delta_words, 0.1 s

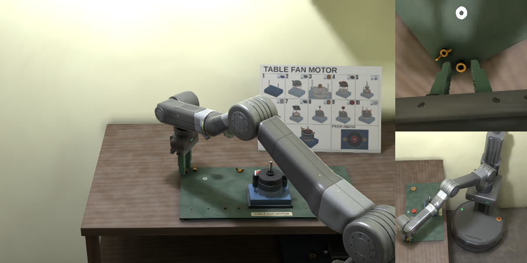R -46 1080 1835, 0 100 0, -43 0 -90, 30. Camera 1965, 0 46 89, 100 0 0

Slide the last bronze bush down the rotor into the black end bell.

R right 0 close 26
